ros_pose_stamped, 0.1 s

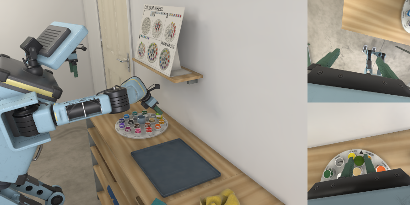R 710 -46 81, 59 3 -81, 5 -100 1, 31. L 348 346 264, 0 0 -100, 0 -100 0, 110. Base. Camera 100 -1290 717, 39 83 -39, 90 -44 -4
right_pose: {position: {x: 0.7103, y: -0.0462, z: 0.0810}, orientation: {x: -0.950, y: -0.026, z: -0.311, w: 0.005}}
right_gripper: {position: 0.0307}
left_pose: {position: {x: 0.3483, y: 0.3464, z: 0.2641}, orientation: {x: -1.000, y: 0.000, z: -0.001, w: 0.001}}
left_gripper: {position: 0.1100}
base: {forward: 0.0000, left: 0.0000, turn_left: 0.000}

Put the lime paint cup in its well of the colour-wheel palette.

right_pose: {position: {x: 0.7157, y: 0.0058, z: 0.0774}, orientation: {x: -0.949, y: -0.038, z: -0.312, w: 0.009}}
right_gripper: {position: 0.0000}
left_pose: {position: {x: 0.3482, y: 0.3464, z: 0.2638}, orientation: {x: -1.000, y: 0.000, z: 0.000, w: 0.000}}
